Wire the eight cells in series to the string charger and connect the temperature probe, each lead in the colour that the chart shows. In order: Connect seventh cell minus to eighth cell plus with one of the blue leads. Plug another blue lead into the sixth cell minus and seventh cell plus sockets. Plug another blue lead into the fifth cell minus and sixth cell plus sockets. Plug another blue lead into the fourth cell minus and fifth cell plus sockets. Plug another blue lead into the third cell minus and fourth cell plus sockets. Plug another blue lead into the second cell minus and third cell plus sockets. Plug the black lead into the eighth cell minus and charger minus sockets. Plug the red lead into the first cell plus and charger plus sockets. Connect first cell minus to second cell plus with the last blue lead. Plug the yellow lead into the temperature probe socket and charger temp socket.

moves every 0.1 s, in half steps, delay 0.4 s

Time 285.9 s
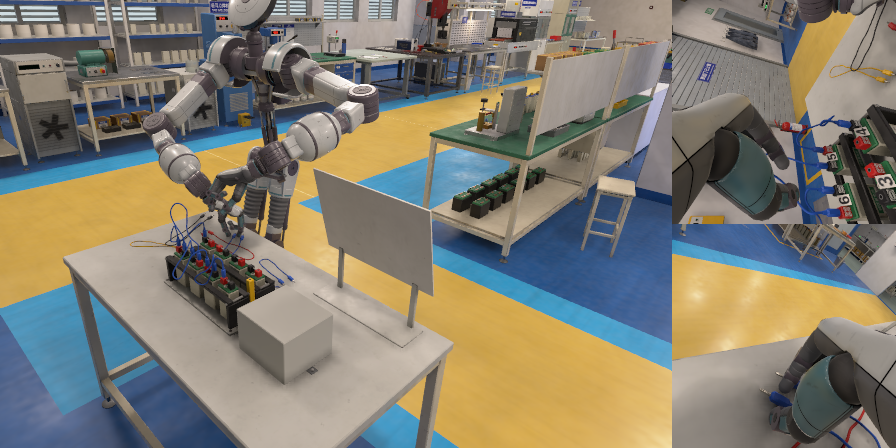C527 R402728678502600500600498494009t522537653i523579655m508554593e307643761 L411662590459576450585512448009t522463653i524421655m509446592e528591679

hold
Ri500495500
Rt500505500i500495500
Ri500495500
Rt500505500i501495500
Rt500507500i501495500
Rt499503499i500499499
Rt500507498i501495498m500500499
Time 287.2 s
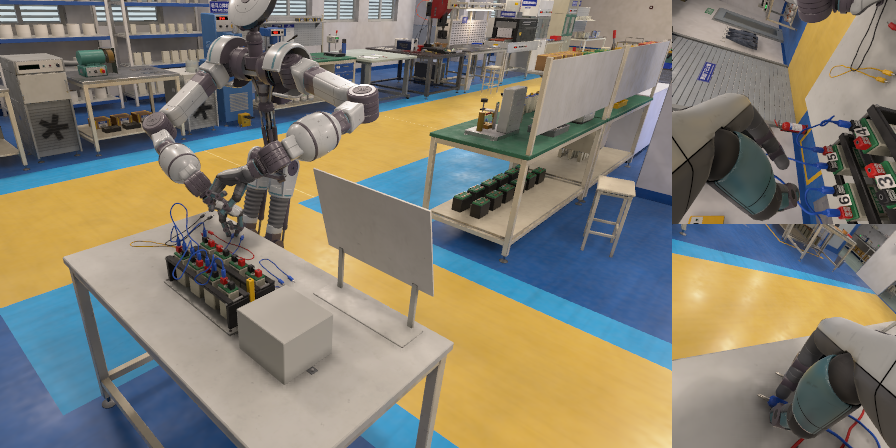C527 R401728678502600500600498494002t522539654i525569655m508554592e307643761 L411661590459576450585512448009t522463653i524421655m509446592e528591679

Rm500500496
Rm501500496
Lt499503500i499496500
R500504500m500500496 L499500504t499505500i499494500
R500500500 L500498512498502500500i499495500
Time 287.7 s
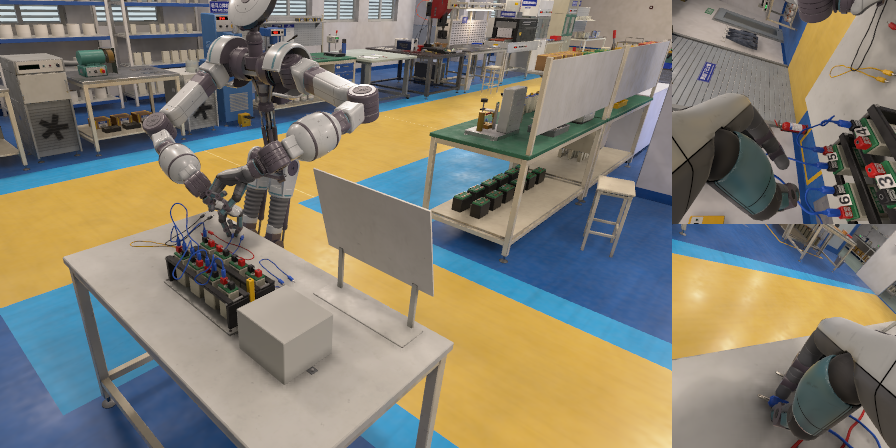C527 R401728678502600500600498494000t521541653i525568655m508554586e307643761 L411661590459576450585512448009t522463653i524421655m509446592e528591679

R500488502 L502496527496506501500
R501476506t502513497i502488496m500502499 L500494538496508501500
R496468522e474480508 L498492548496510501500
R491468541 L500492551496510501500
R486466561 L500492551496510501500
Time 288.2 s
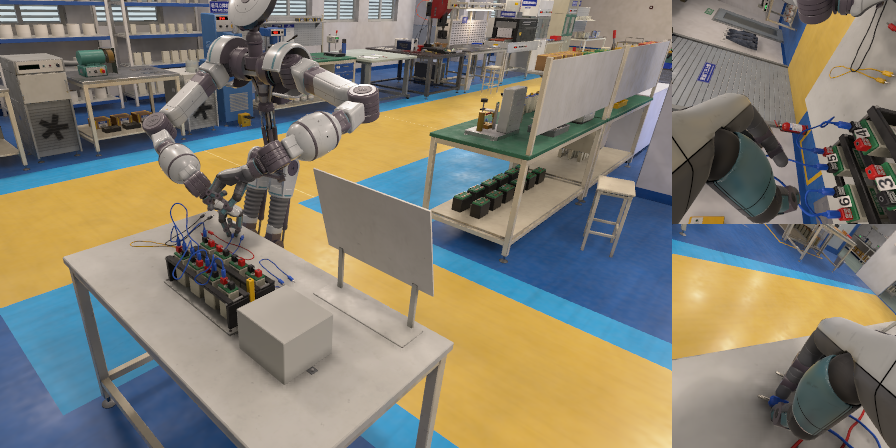C527 R401728678502600500600498494000t521542653i525569655m509554580e307643761 L411661591459576450585512448016t521467653i523416655m509446593e529590680

R484464572 L500494551496510501500
R476454569 L500492549496510501500
R471444562500500500500 L500492549498510502500
R471434552498504502500e441460537 L500494549496510501500
R475426542496510501500e444454533 L500494551496510501500
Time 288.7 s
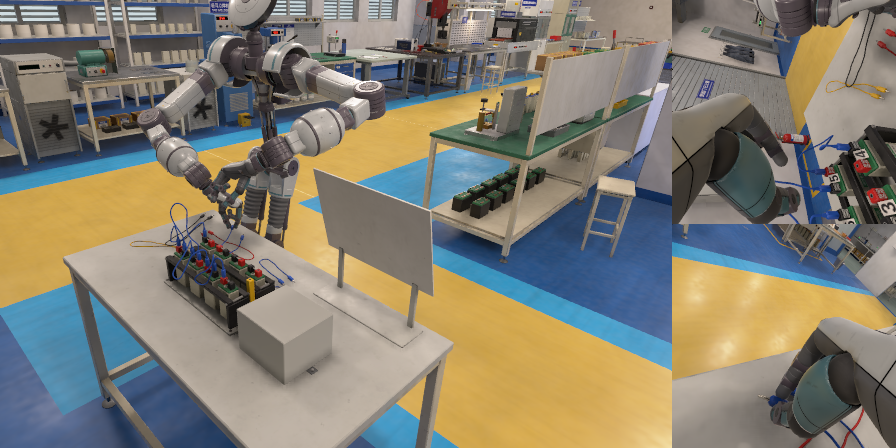C527 R400720686503600499600497494000t521542653i525569655m509556579e299639765 L411659603454573450580510441017t521468653i523416655m509446593e535588684

R480414525493514503500 L500492549496510501500
R488404510491516505500 L500492549496510501500
R497396495491518505500 L500494549496510501500
R502390486491518505500 L502494549498510502500
R503388482489518506500e484440485 L500494549498510502500
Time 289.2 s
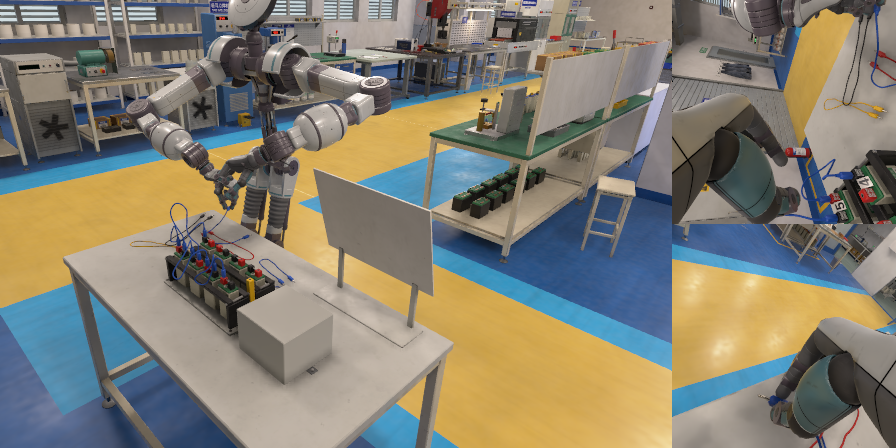C527 R393705701502600496599498490000t521542653i525569655m509556579e283631776 L410657616449570451575508434017t521468653i523416655m509446593e540584689

R503388484489518506500e487438482 L500492549496510501500
R503388484489520504500 L498492548496510501500
R503390484489520504500 L500492549496510499500
R502392474489518506500 L500492549496510501500
R504396462489518506500t503512496 L500492551496510501500
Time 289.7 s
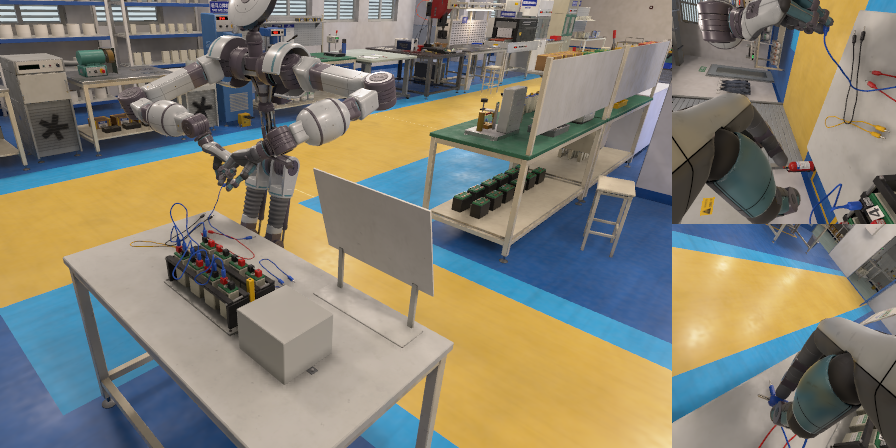C527 R391677700496599487597501474000t521542653i525569655m509556579e276617777 L410654629444568453569506428017t521468653i523416655m509446593e545581693

R507404448489518506500 L500494549496510501500
R506410436487520506500e522442455 L500492547496510501500
R506414428487520506500e526440452 L500492549496510501500
R504414426487518506500 L500492549496510501500
R504416426487518506500 L497496542496510501500
